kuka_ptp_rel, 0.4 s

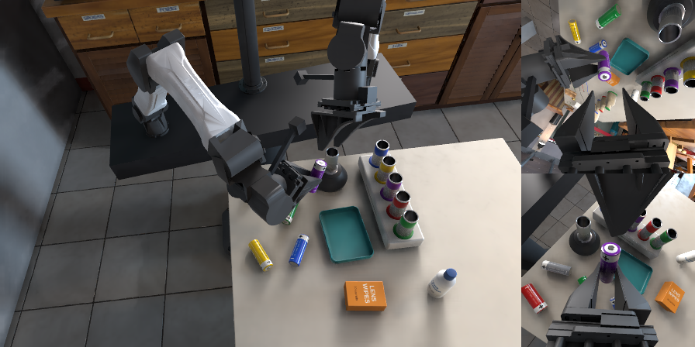R joints 27 38 74 57 47 96, 414 43 148, -17 67 -72, 92 37 12, 24. L joints 33 -1 98 47 100 59, 387 81 215, 58 -16 -80, -35 84 -42, 45. Camera 836 -123 768, -59 8 -80, 22 97 -7

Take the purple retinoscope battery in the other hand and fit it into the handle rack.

R: PTP_REL {A1 0.24, A2 0.28, A3 -0.31, A4 -0.03, A5 -0.26, A6 1.18}
R: GRIP(19.0)
L: PTP_REL {A1 0.13, A2 0.19, A3 0.34, A4 -0.86, A5 -0.12, A6 0.05}
